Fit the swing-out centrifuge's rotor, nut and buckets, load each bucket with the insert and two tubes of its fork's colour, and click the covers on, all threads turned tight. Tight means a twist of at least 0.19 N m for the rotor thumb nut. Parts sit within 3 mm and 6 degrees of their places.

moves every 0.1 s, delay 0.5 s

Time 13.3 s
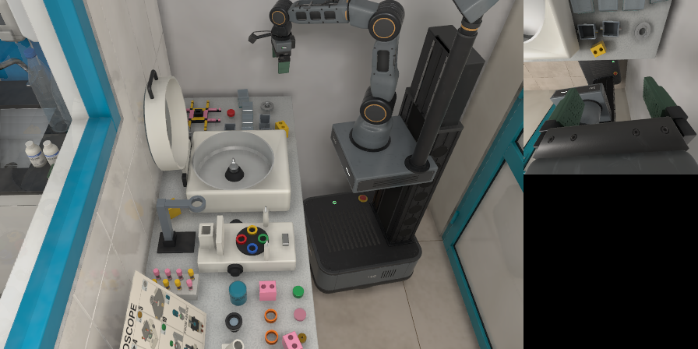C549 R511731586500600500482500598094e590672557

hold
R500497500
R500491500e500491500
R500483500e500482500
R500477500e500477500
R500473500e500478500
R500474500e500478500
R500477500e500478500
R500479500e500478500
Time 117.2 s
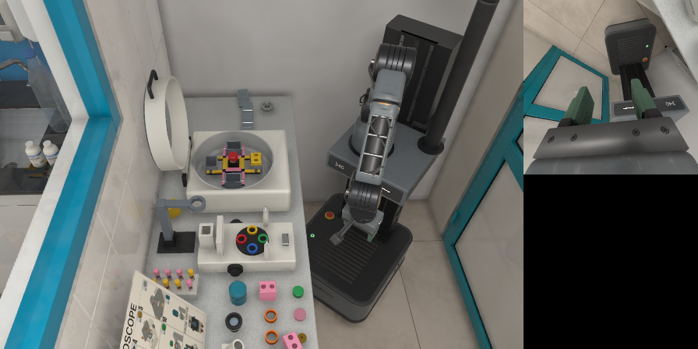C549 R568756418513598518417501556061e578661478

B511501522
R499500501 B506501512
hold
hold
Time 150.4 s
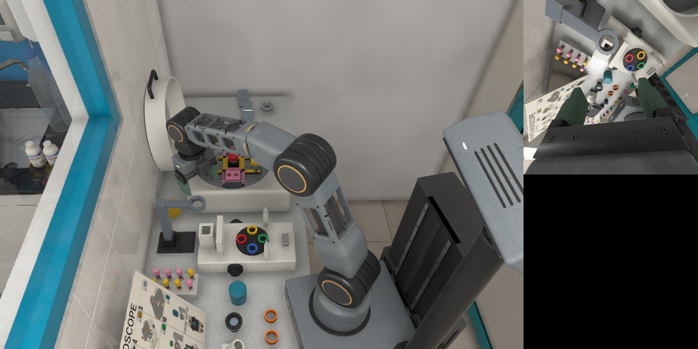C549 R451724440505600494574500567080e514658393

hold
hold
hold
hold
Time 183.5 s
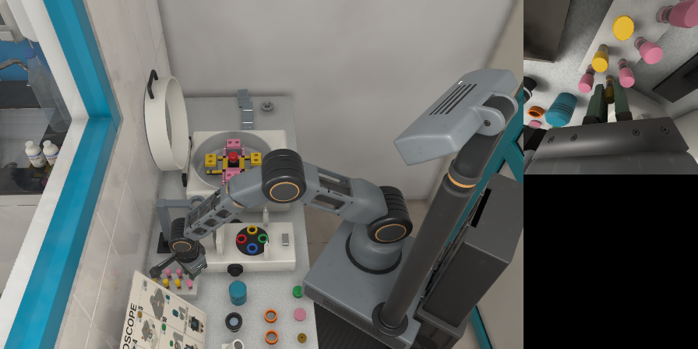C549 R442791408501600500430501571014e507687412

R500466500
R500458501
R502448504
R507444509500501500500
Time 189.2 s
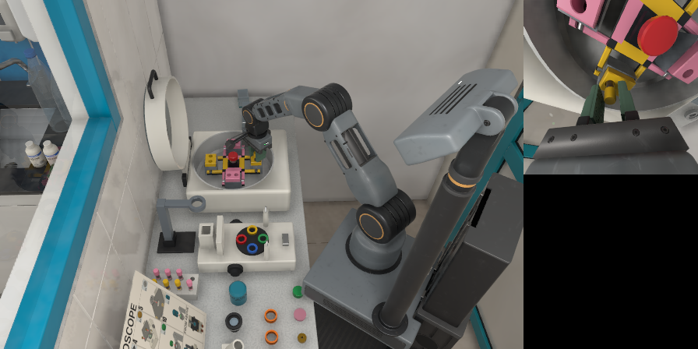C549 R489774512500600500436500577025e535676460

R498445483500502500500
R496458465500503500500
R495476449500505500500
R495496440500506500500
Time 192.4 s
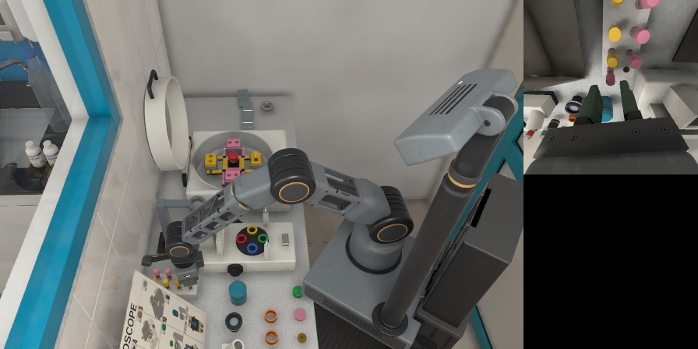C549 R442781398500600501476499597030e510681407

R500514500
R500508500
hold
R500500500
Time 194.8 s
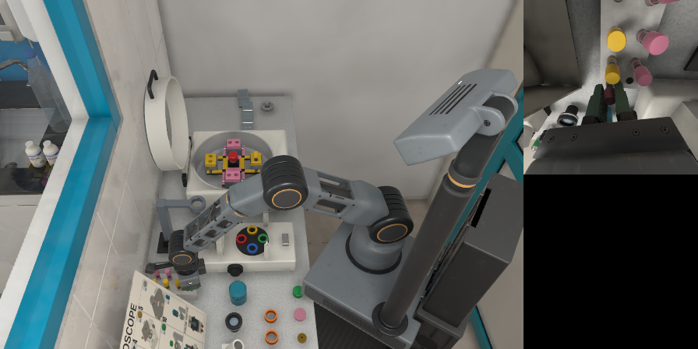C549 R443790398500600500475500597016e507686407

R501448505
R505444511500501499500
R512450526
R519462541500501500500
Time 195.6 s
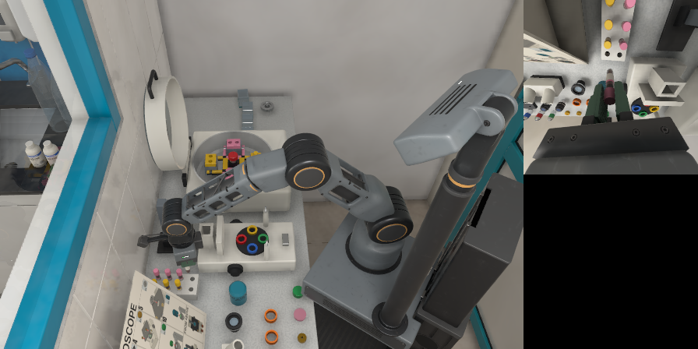C549 R445756404500600500475500597016e521669410

R525498560
R522498561500501500500
R518499562500501499500
R516498563
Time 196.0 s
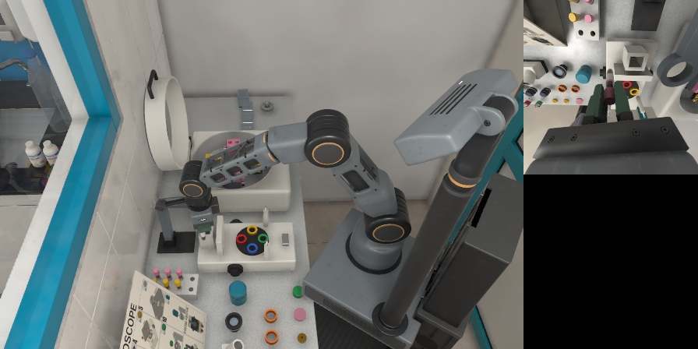C549 R457750427500600500477500597016e532661419

R512498564501501500500
R509498565501502500500
R506499565
R503499566
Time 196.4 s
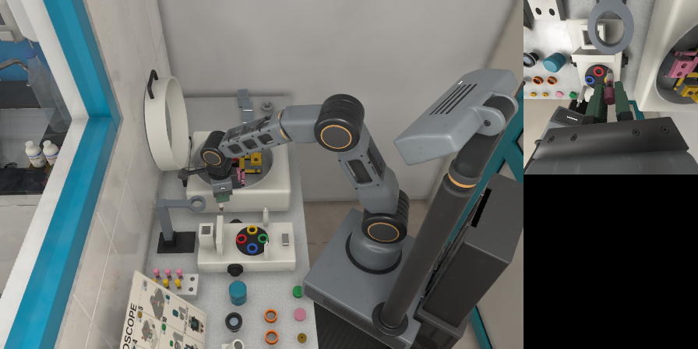C549 R467749452500600499479501598016e537659428

R500499566500501500500
R498499565500502500500
R497500565
R497501565501501500500
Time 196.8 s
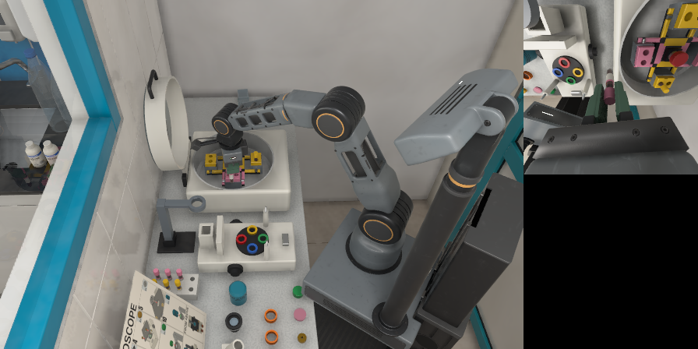C549 R472747479500600499481501598016e537662438

R497506563501501500500
R497513558501501500500
R498522544
R498528528501501501500
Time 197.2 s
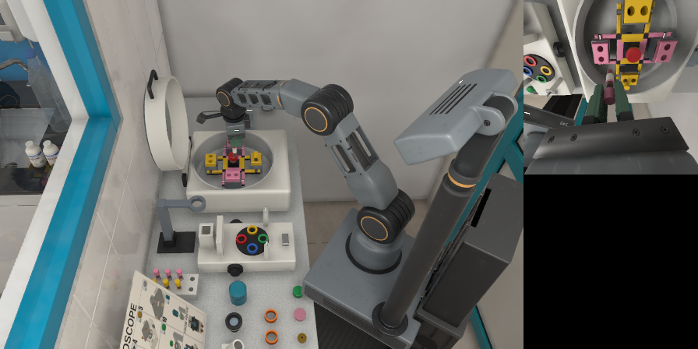C549 R472746507500600499482501598016e532673453

R498525513
R499519505
R500510501
hold
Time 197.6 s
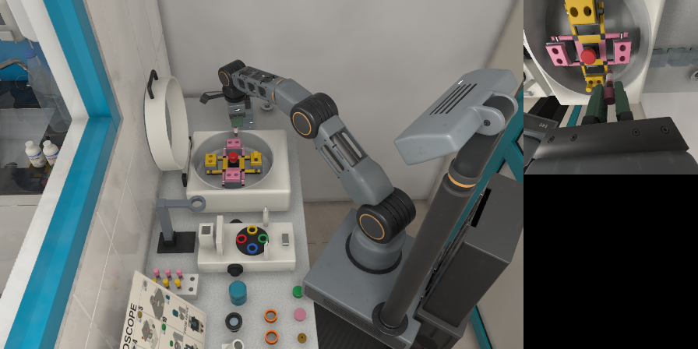C549 R472751531501600499483501599016e528693468

hold
hold
R499502499
R500505498
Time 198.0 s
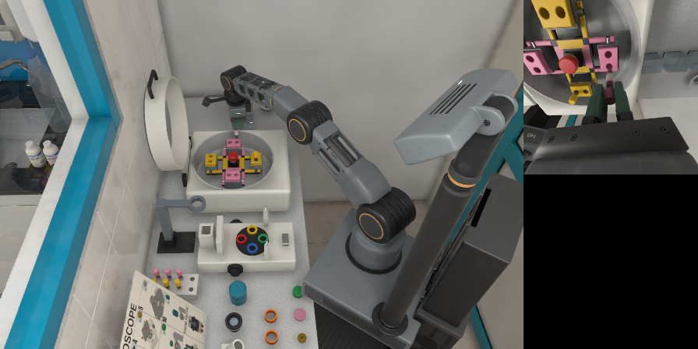C549 R472759534500600500484500599016e527699470

R500508498501500500500
R500508499
R500510499
R500512500
R500515500
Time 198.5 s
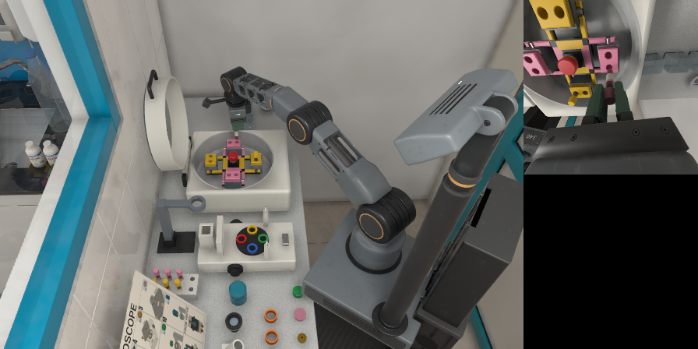C549 R472760534500600500484500599016e527699470

R500517500
R500517500
R500515500
R500511500
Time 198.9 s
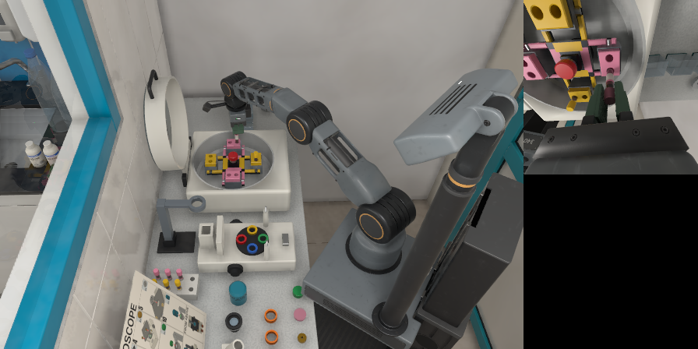C549 R472765534500600501484499599016e526699470

R500508500
R500505500
hold
hold
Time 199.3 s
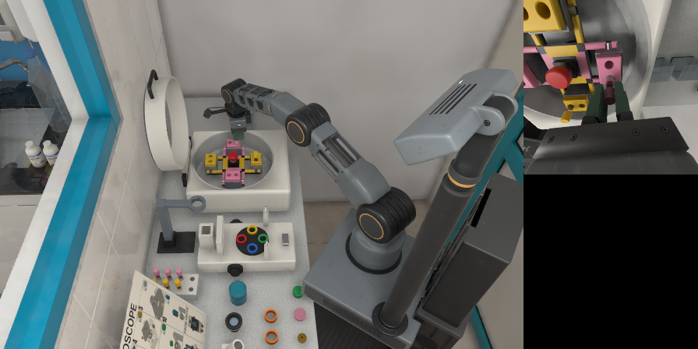C549 R472772534500600501484499599016e526702471

R500500500500500500510
hold
hold
hold
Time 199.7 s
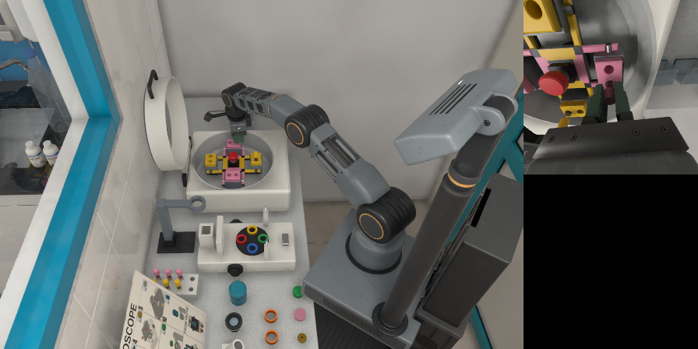C549 R472774534500600501484499599016e526703471

hold
hold
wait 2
R500490500
R500479501
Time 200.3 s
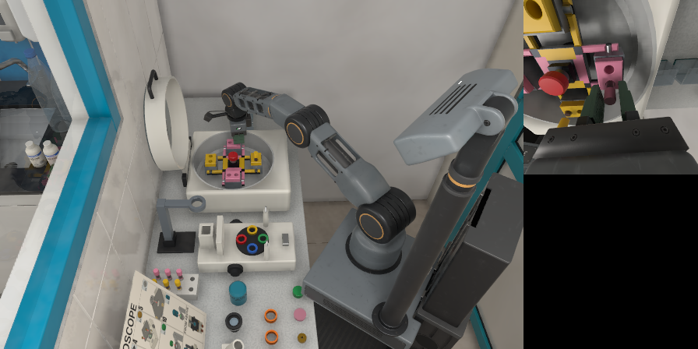C549 R472774534500600501484499599026e526702471

R500465501
R500456499
R498446494
R495443486500500501500
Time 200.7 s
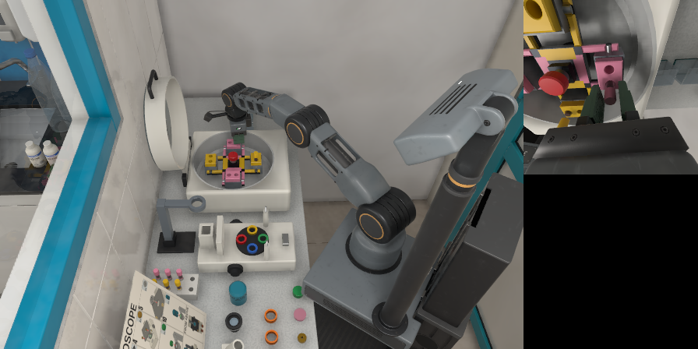C549 R472773534500600501484499599026e526702471

R489452471500501502500
R484465457499502502500
R481482447499502502500
R480495443500502502500
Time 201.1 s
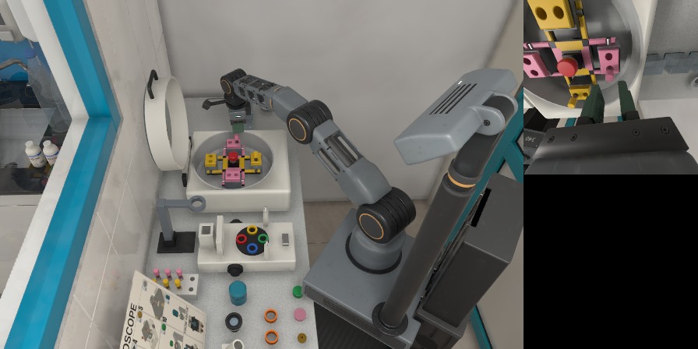C549 R472755533499600501484499599026e527695469

R479503440500502502500
R479505440499502503500
R479506441499502503500
R479506441499503503500
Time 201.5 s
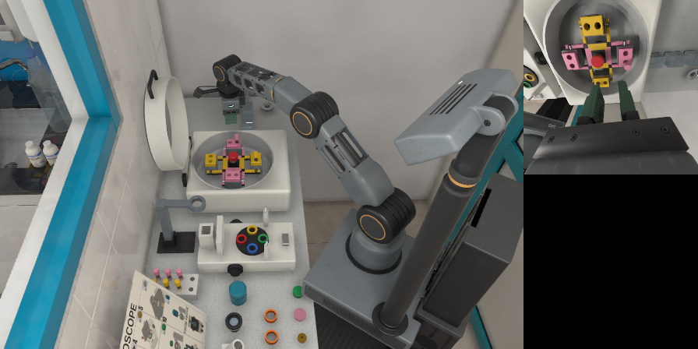C549 R464739513496600501487498599026e528681458

R479506440499503503500
R479506440499502503500
R479506441499502503500
R479506441499502503500
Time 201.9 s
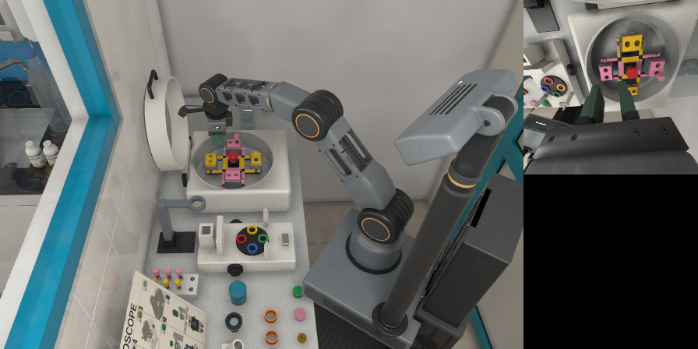C549 R456741491493600501490498599026e528672445

R479505441499502503500
R479505441500502503500
R479506441499502503500
R479507441499502503500
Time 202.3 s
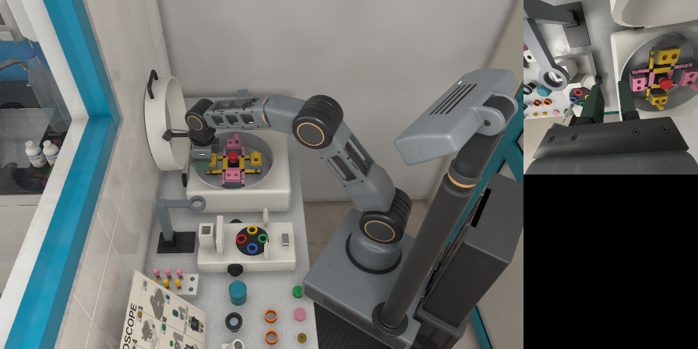C549 R446744466488599501494499600026e526668435

R480508442499502503500
R479511443499502503500
R481522447499502502500
R484534455499501502500
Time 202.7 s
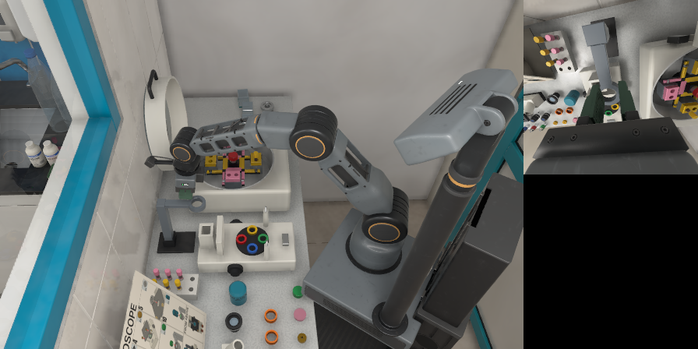C549 R435746438484599500497499600026e523669425

R488546467499501502500
R493550481
R497547492
R499539498
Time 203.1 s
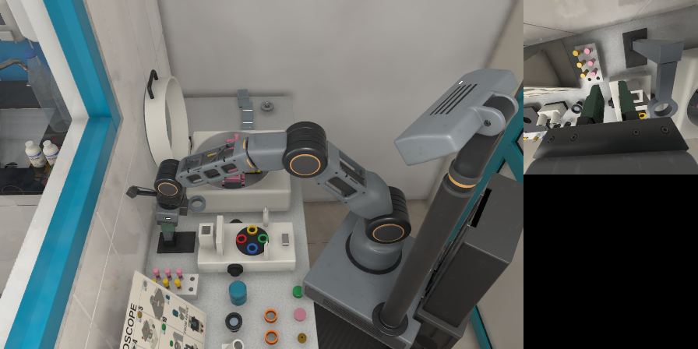C549 R428752417481598500500500600026e516674416

R500528500
R501518501
R501509501
hold
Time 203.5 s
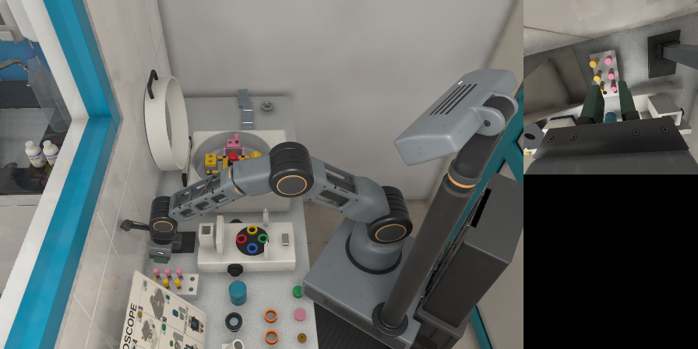C549 R424771407479598500501500600026e509683411

hold
hold
R500504500
R499508500
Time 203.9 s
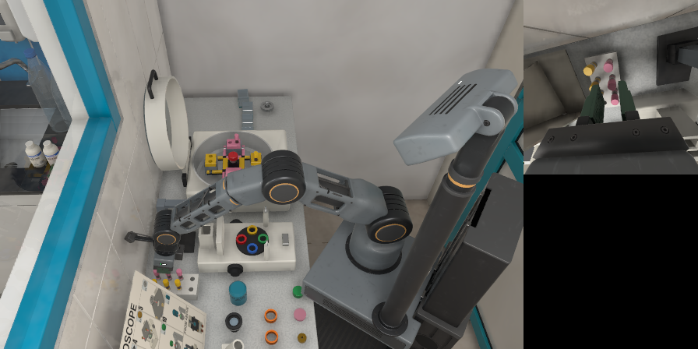C549 R424780407479598500501500600026e506687411

R499511500501500500500
R500511500
R500512500
R500513500
R500512500
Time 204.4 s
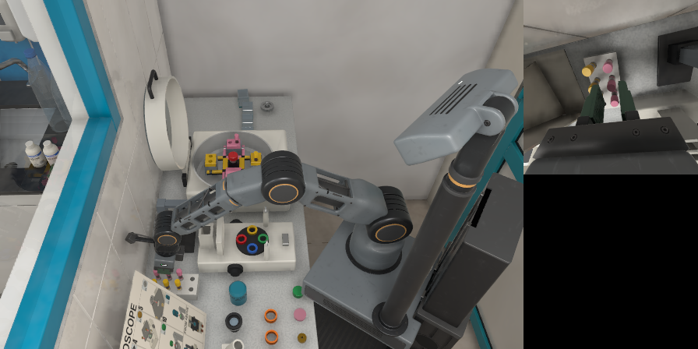C549 R423783407479598500501500600026e506688411

R500509500
R501506500
hold
hold
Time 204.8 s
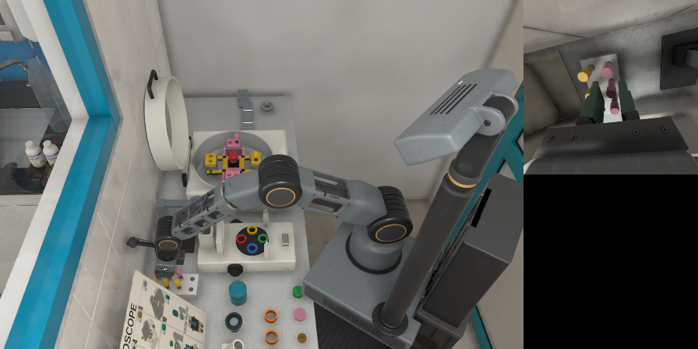C549 R423787407479598501501499600026e504691411

R500499500500500500496
hold
hold
hold
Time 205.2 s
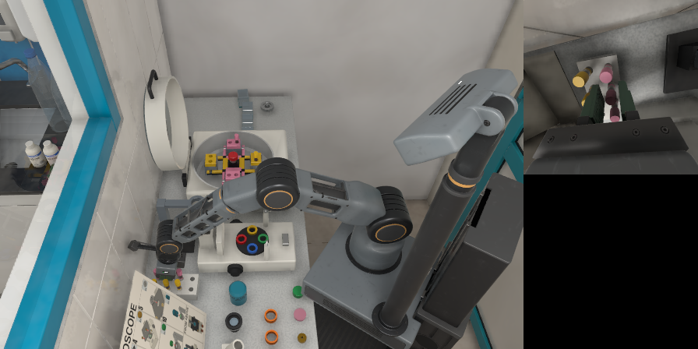C549 R424790407479598501501499600026e503693411

R500500501500500500496
R500500501500500500496
R500500500500500500496
R500500500500500500496
hold
R500500500500500500496
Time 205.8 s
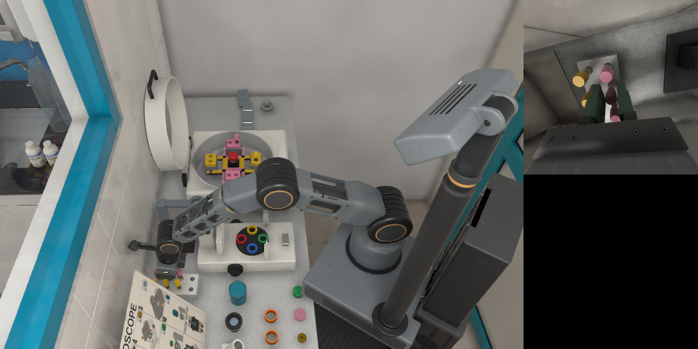C549 R424790407479598501501499600020e503693411

hold
R500500500500500500506
hold
hold
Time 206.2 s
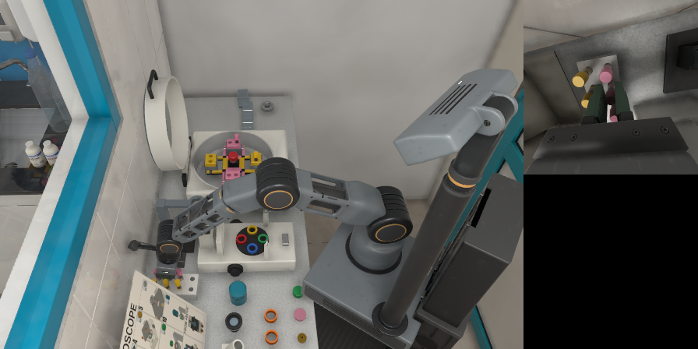C549 R423790407479598501501499600015e503693411

R500491500
R500482500
R500476500
R500474500
R500467500
R500458501
R503448503
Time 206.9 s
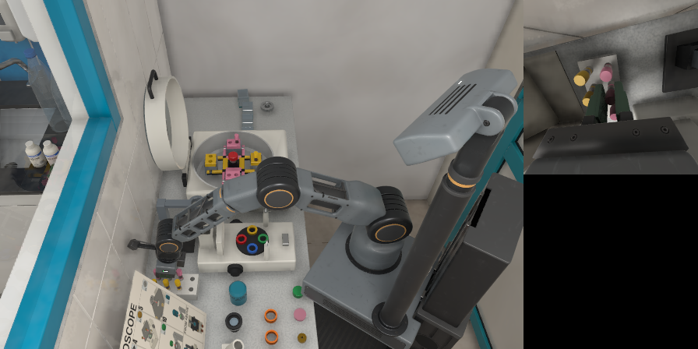C549 R423786407479598501501499600015e504691411

R508443506
R521448515
R535459526
R545473533
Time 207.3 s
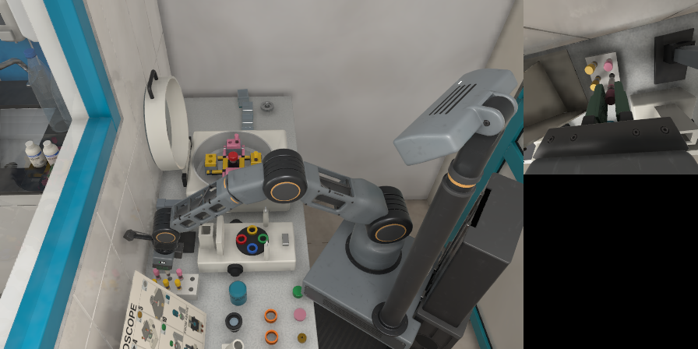C549 R424772407479598501501499600015e509684411

R549484536500499500500
R550490539
R549492542
R545493547500499499500
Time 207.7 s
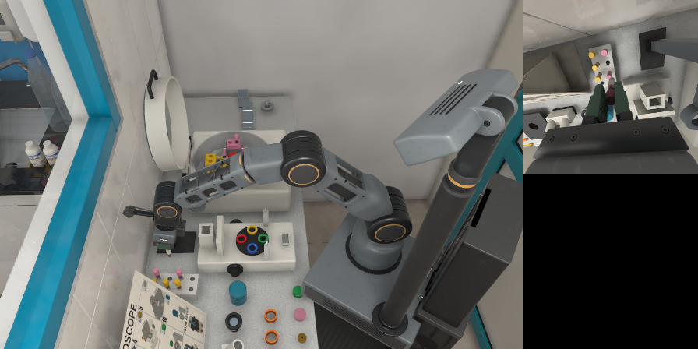C549 R435749415478598501501500600015e521669414

R538493551
R530493557
R523493560
R515493563
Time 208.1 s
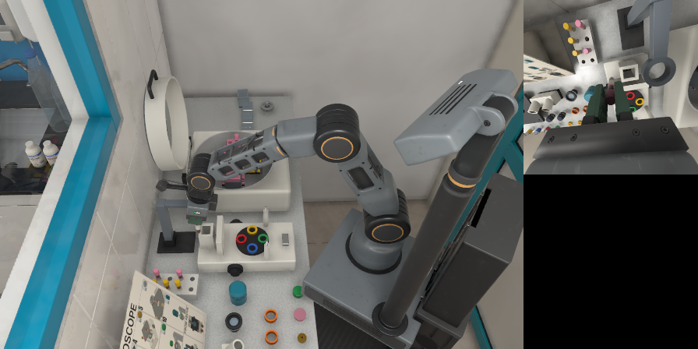C549 R453745429478598500500500600015e539657419

R509494564501499499500
R504496565
R501501565500499500500
R500515560
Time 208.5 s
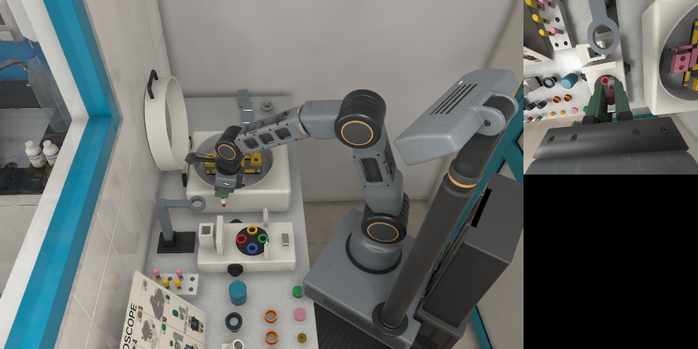C549 R467742451478598500499500600015e548654425

R500528550
R500535532501500500500
R500536517
R500529507
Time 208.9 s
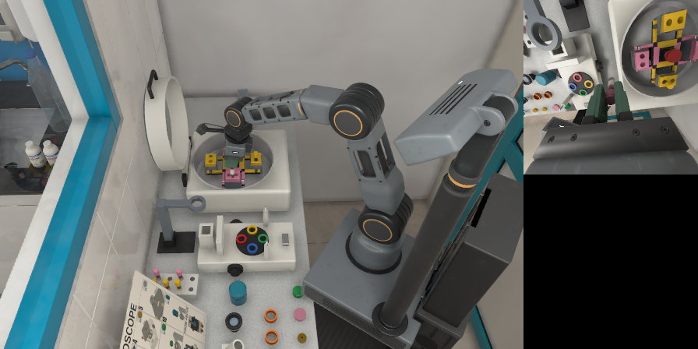C549 R470740478479598499498500600015e545657435

R500520502
R500510500
hold
hold
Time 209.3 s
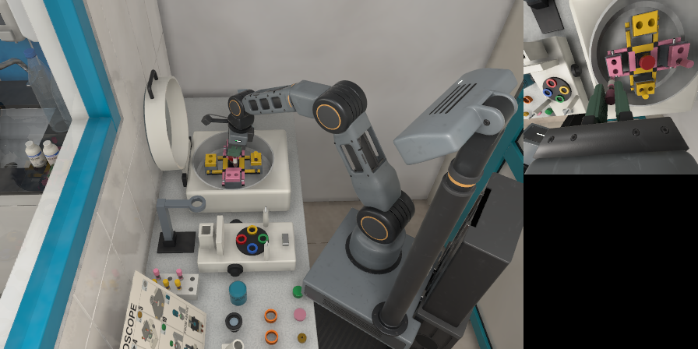C549 R471753493479598499497500600015e538664445

hold
R500502501
R500505501499500500500
R500508501
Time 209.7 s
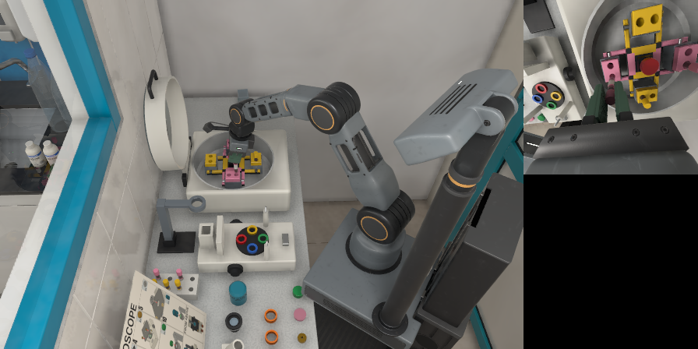C549 R471758494479598500498500600015e537666447

R500509501
R500510500
R500511500
R500515500
R500518500
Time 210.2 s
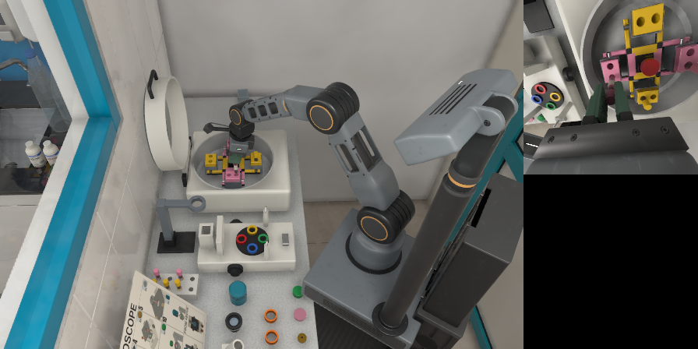C549 R471760494479598499497501600015e536667447

R500518499
R500515499
R501512499
R501509500
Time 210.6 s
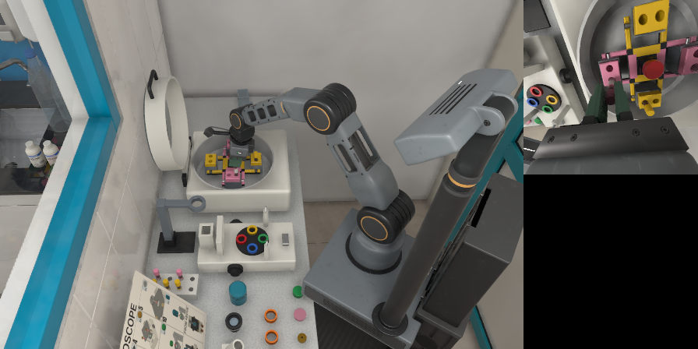C549 R471765494479598499497501600015e534669449

R500505500
hold
hold
R500501500499500500510
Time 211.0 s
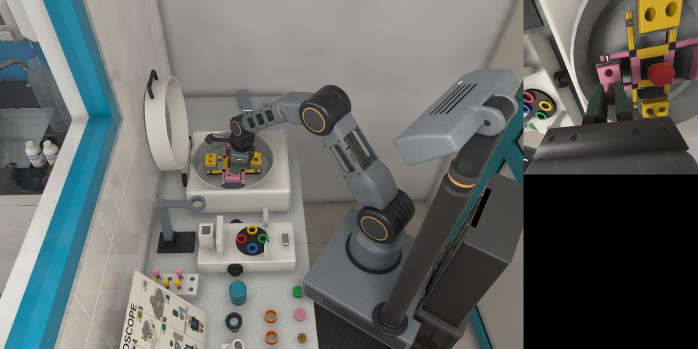C549 R471772494479598499497501600015e532672451

hold
hold
hold
hold
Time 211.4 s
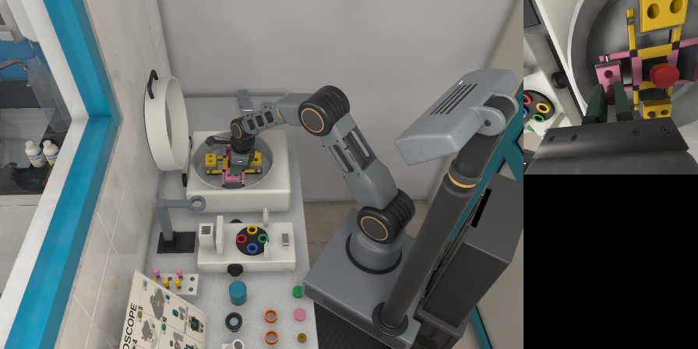C549 R471773494479598499498501600015e532672451

hold
hold
hold
R500491500
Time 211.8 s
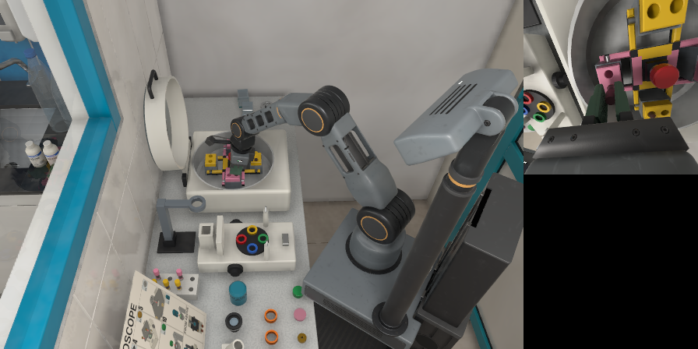C549 R471773494479598498498501600023e532672451

R500480500
R500466500
R499456500500499500505
R497448496501497500500
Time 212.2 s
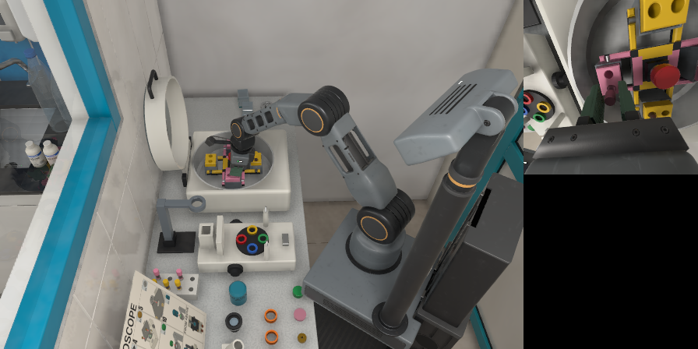C549 R471773494479598498498501600025e532672451

R493446489501495500500
R485452476503489499500
R477466464504482498500
R472484454504477497500
